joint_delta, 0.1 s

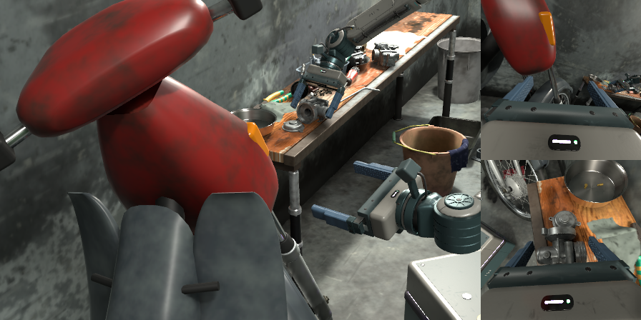R joints -14 46 55 -66 48 -104, 369 -618 537, 55 38 -74, 59 -81 3, 110. L joints 3 12 80 101 -59 101, 583 166 722, 54 -84 -7, -80 -54 26, 110. Torso joints 695. Camera 939 1084 1264, -18 -88 -44, -97 23 -5

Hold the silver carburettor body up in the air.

R501499498499501500460
